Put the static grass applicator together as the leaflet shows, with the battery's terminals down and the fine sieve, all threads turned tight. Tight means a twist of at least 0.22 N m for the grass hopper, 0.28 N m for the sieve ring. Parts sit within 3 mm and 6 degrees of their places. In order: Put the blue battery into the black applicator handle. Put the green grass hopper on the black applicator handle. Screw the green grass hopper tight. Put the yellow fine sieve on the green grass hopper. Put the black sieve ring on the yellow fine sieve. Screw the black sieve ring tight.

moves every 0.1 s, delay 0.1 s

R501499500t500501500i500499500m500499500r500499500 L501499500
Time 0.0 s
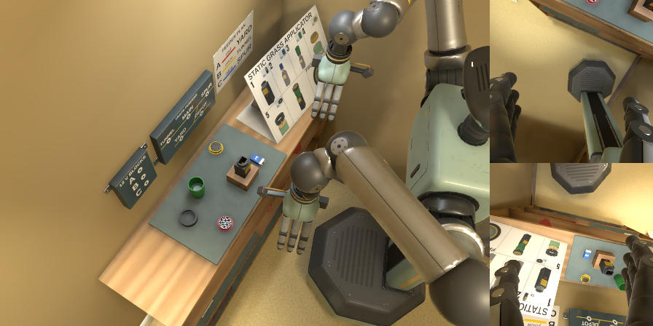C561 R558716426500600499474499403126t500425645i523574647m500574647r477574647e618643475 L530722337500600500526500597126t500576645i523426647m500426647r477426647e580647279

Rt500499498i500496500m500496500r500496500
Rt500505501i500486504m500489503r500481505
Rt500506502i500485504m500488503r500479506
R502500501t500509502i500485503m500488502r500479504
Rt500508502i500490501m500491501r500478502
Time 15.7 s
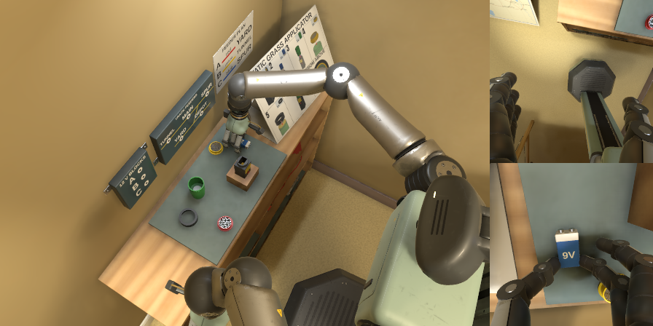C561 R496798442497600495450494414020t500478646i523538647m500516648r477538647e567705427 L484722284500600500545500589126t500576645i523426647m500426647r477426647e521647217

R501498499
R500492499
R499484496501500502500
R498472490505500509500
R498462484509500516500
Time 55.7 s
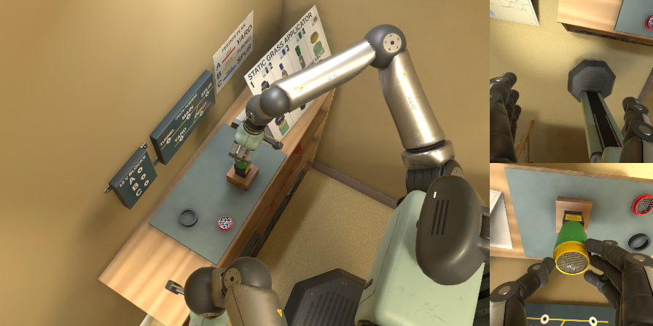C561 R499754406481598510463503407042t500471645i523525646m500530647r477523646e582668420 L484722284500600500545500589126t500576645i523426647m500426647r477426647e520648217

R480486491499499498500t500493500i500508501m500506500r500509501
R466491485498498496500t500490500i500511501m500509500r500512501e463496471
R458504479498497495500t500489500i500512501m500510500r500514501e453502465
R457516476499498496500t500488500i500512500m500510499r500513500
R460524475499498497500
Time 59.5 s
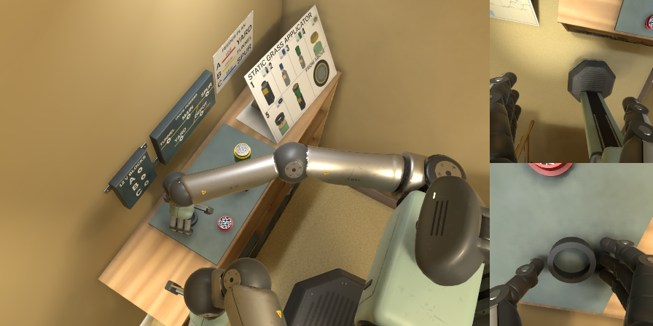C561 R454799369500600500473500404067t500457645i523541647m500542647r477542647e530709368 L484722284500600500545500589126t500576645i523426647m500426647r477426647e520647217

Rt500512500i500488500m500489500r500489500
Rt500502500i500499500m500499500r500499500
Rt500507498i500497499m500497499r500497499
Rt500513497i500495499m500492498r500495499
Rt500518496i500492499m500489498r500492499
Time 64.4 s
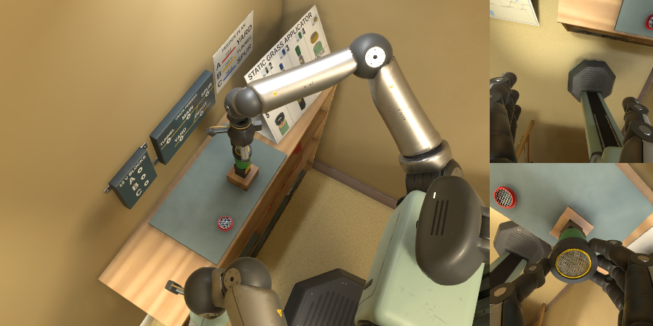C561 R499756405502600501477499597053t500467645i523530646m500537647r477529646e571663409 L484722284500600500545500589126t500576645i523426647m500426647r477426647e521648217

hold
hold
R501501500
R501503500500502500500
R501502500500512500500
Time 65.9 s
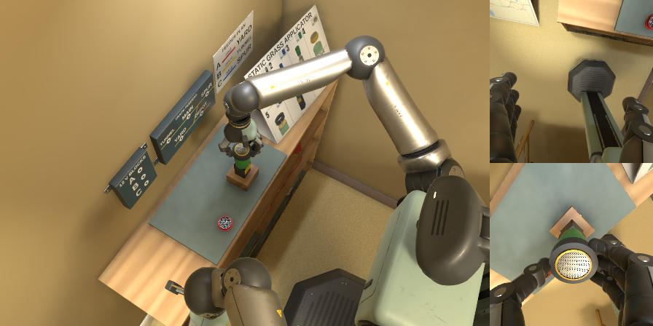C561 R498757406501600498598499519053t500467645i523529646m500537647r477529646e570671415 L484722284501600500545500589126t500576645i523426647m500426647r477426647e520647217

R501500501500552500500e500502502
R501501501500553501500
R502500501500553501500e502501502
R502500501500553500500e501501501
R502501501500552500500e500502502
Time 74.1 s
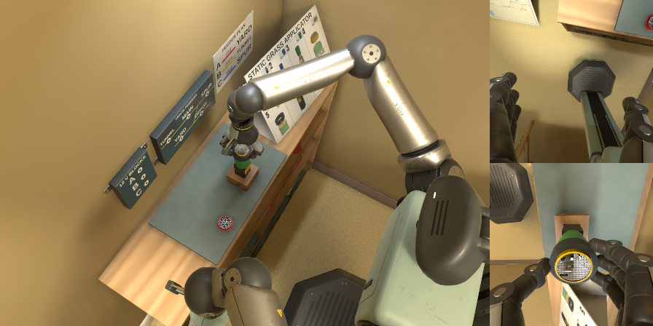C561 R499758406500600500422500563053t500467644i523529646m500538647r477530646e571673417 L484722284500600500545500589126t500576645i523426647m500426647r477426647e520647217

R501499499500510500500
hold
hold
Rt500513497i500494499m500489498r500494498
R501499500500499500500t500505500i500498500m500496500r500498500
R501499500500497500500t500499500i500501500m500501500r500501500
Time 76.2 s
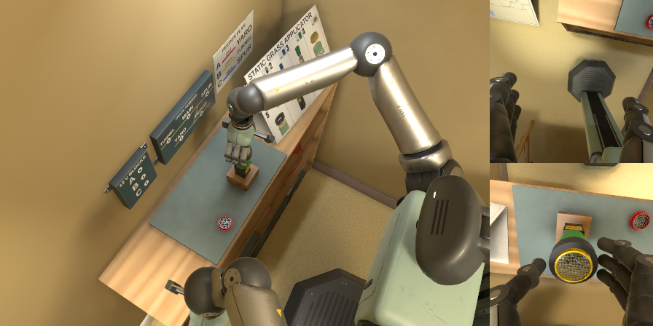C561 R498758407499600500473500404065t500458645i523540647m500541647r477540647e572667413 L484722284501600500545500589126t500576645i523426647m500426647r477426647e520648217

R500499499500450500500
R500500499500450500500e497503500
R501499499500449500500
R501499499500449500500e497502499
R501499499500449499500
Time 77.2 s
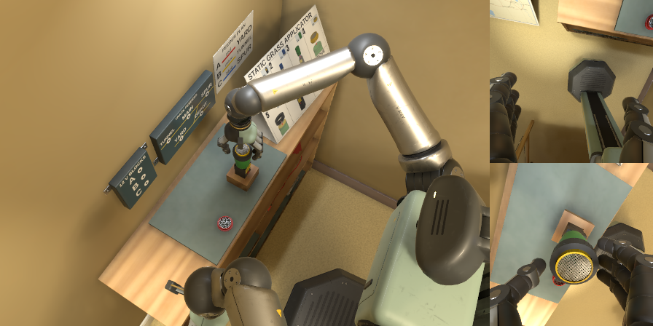C561 R498758406500600500599500511065t500458645i523540647m500541647r477540647e571667412 L484722284501600500545500589126t500576645i523426647m500426647r477426647e520648217

hold
hold
Rt500504501i500497500m500497500r500497500
Rt500507501i500493500m500493500r500493500
R502499500500501500500t500510500i500490500m500490500r500490500
R502499500500502500500t500505500i500495500m500501500r500495500
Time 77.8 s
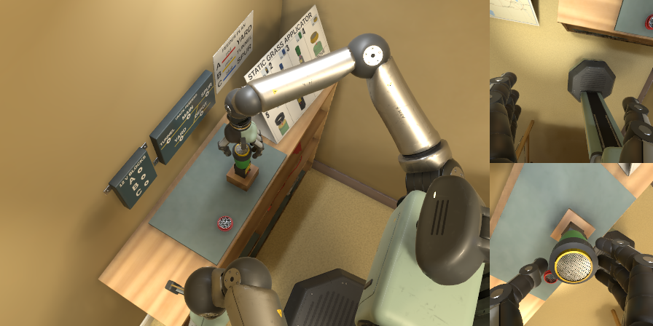C561 R498758406500600500599500514056t500463645i523535647m500537647r477535647e571667412 L484722284500600500545500589126t500576645i523426647m500426647r477426647e520647217

R501499499500504500500t500500499i500495500r500495500
R501500500500508500500t500504499i500499499m500496499r500499499
R501500500500519500500t500511498i500495499m500491499r500496499
R501499500500532501500t500518496i500492498m500487498r500493498
R501499501500542501500t500518496r500492499
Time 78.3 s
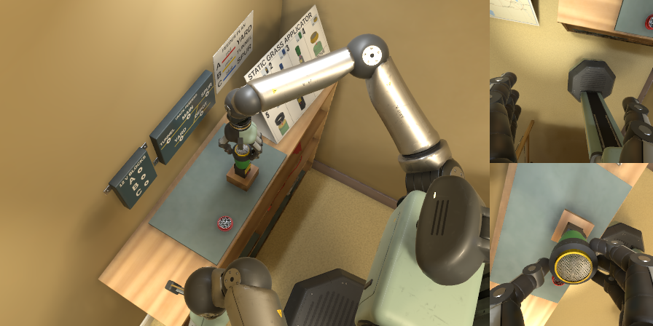C561 R498758406500600500599500485054t500466645i523530646m500538647r477531646e571669414 L484722284500600500545500589126t500576645i523426647m500426647r477426647e520647217

R501499501500548501500t500519495i500491498m500486498r500491498
R501499500500550500500m500485498r500491499e497507503
R502499500500551500500e498501499
R502499500501551500500
R502499500501551501500e499500500
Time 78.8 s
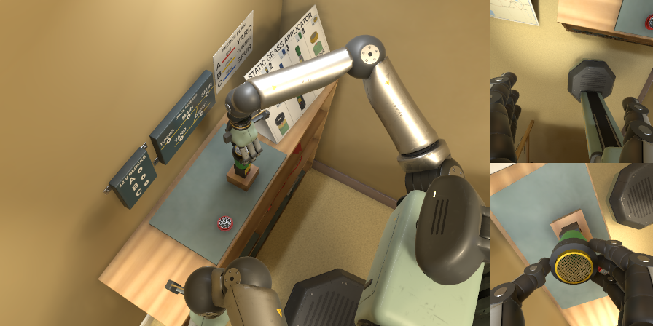C561 R498758407500600500554500416053t500467645i523530646m500538647r477530646e571671416 L484722284500600500545500589126t500576645i523426647m500426647r477426647e520648217

R503499500500551501500e500499500
R503499500500551501500e500498498
R502499500500550500500
R502499499500550500500e498500499
R502499499500551501500e499498499
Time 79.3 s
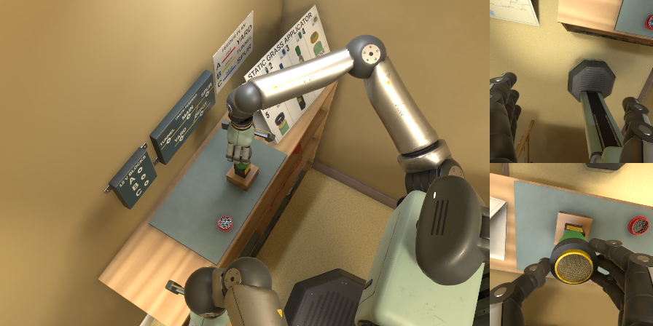C561 R499758407500600500453500412053t500467645i523530646m500538647r477530646e572671416 L484722284500600500545500589126t500576645i523426647m500426647r477426647e521647217

R502499499501551501500e498501500
R502499499500551500500e498501498
R502499499500551500500e498500498
R502499498500551501500e498499498
R501499498500549501500
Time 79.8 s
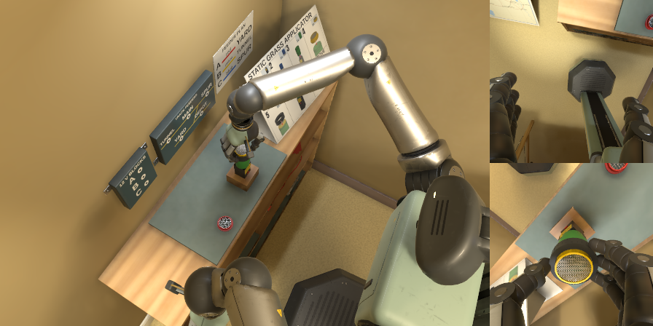C561 R499758406500600500401500489053t500467645i523530646m500538647r477530646e572671416 L484722284500600500545500589126t500576645i523426647m500426647r477426647e521647217

R501499499500541500500e497502499
R501499499500531500500e498496496
R501499499500517500500
hold
hold
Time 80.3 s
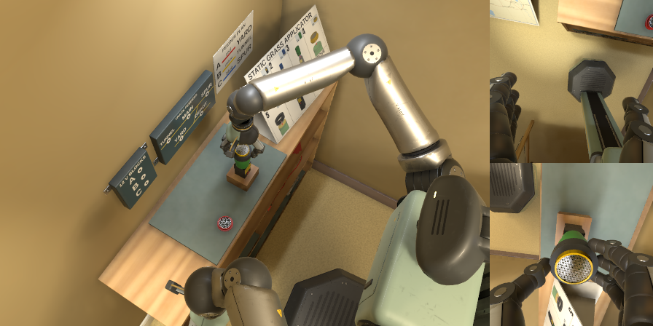C561 R499758406500600500406500534053t500467645i523529646m500538647r477530646e572670416 L484722284500600500545500589126t500576645i523426647m500426647r477426647e520647217

R501499500500500500500t500514497i500495499m500489499r500494499
R501499500500498500500t500505499i500498500m500496500r500498500
R501499500500498500500t500499500i500501500m500501500r500501500
R501499500500498500500
R501499500500497500500i500501500m500501500r500501500
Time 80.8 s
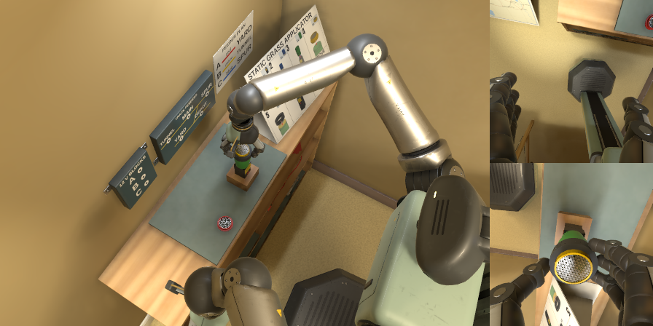C561 R499758406500600500404500530056t500465645i523530646m500539647r477531647e572670416 L484722284500600500545500589126t500576645i523426647m500426647r477426647e520647217

R501497500500497500500t500499500i500501500m500501500r500501500
R502490499500498500500t500498500i500503500m500503500r500504500
R505481497t500493500i500510500m500506500r500510500
R515470491t500489500i500513500m500509500r500513500e514482495
R526462485t500488500i500514500m500511500r500513500e524471491
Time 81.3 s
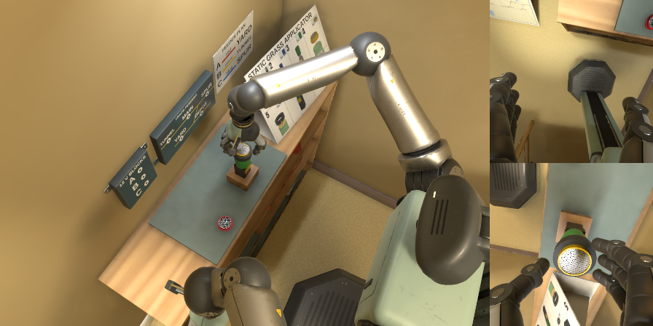C561 R501750404500600500404500526067t500460645i523538646m500544647r477539647e575666414 L484722284501600500545500589126t500576645i523426647m500426647r477426647e520647217

R535463480t500488500i500513500m500512500r500512500e530473495
R538470478500500500500m500507500e531478497
R530482483i500505500r500504500e525483496
R521490488m500499500e516490497
R510496494m500498500
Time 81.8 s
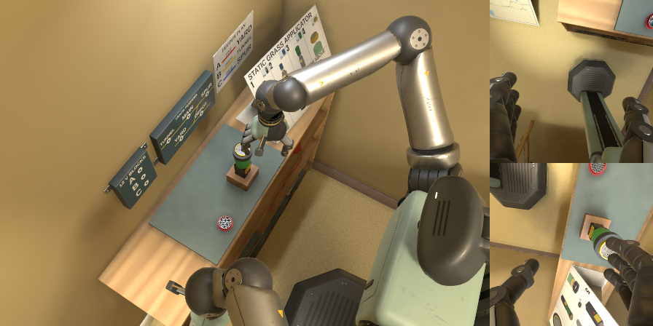C561 R518737394499600501404499526088t500449645i523550647m500554647r477550647e591654412 L484722284500600500545500589126t500576645i523426647m500426647r477426647e520647217

Rm500497500
R501500500m500497500
hold
hold
hold
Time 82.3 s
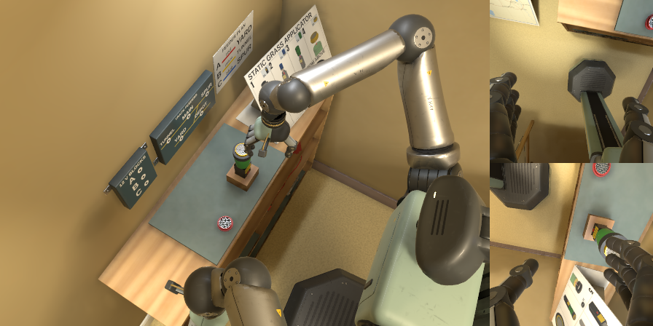C561 R518737394500600500404500526085t500448645i523550647m500551647r477550647e591654412 L484722284500600500545500589126t500576645i523426647m500426647r477426647e520647217

hold
hold
hold
hold
hold
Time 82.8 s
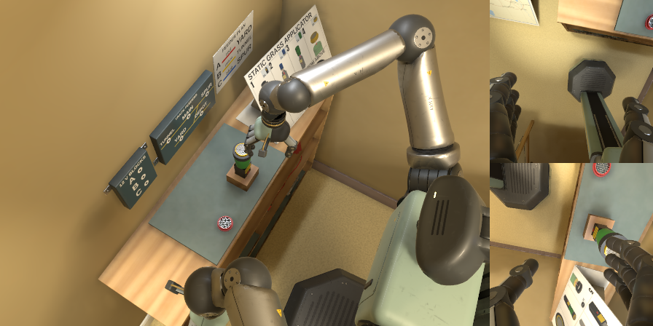C561 R518737394500600500404500526085t500448645i523550647m500551647r477550647e591654412 L484722284500600500545500589126t500576645i523426647m500426647r477426647e520647217

hold
hold
hold
hold
hold
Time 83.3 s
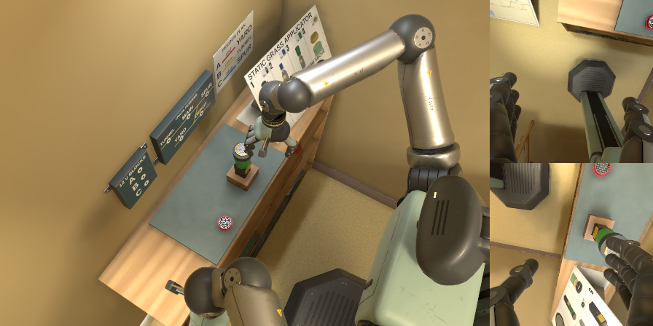C561 R518737394500600500404500526085t500448645i523550647m500551647r477550647e591654412 L484722284500600500545500589126t500576645i523426647m500426647r477426647e520647217

done
